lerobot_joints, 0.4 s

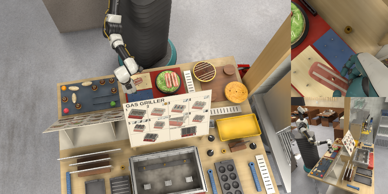R joints 31 37 70 41 -101 9, 441 -470 95, -50 31 -81, 80 -19 -57, 19, tips 17 24 107, 17 70 108, 6 45 63, -10 43 56, -22 41 51. Torso joints 413. Base. Camera 1029 -799 1538, -30 22 -93, 63 78 -2
{"j1.pos": 30.7, "j2.pos": 37.2, "j3.pos": 70.1, "j4.pos": 40.8, "j5.pos": -100.9, "j6.pos": 9.2, "grip.pos": 19, "thumb_x.pos": 16.7, "thumb_y.pos": 23.8, "thumb_z.pos": 106.5, "index_x.pos": 17.5, "index_y.pos": 69.6, "index_z.pos": 107.6, "middle_x.pos": 6.2, "middle_y.pos": 45.0, "middle_z.pos": 63.1, "ring_x.pos": -10.1, "ring_y.pos": 43.0, "ring_z.pos": 55.7, "little_x.pos": -21.8, "little_y.pos": 41.3, "little_z.pos": 51.0, "t1.pos": 413.4, "forward.pos": 0.0, "left.pos": 0.0, "turn_left.pos": 0.0}

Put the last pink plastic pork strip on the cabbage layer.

{"j1.pos": 32.7, "j2.pos": 34.2, "j3.pos": 70.7, "j4.pos": 44.4, "j5.pos": -100.1, "j6.pos": -4.9, "grip.pos": 4, "thumb_x.pos": 17.6, "thumb_y.pos": 34.0, "thumb_z.pos": 102.7, "index_x.pos": 19.0, "index_y.pos": 59.1, "index_z.pos": 103.7, "middle_x.pos": 6.2, "middle_y.pos": 45.1, "middle_z.pos": 63.1, "ring_x.pos": -10.3, "ring_y.pos": 43.3, "ring_z.pos": 55.4, "little_x.pos": -21.3, "little_y.pos": 40.8, "little_z.pos": 51.5, "t1.pos": 413.5, "forward.pos": 0.0, "left.pos": -0.2, "turn_left.pos": 0.0}
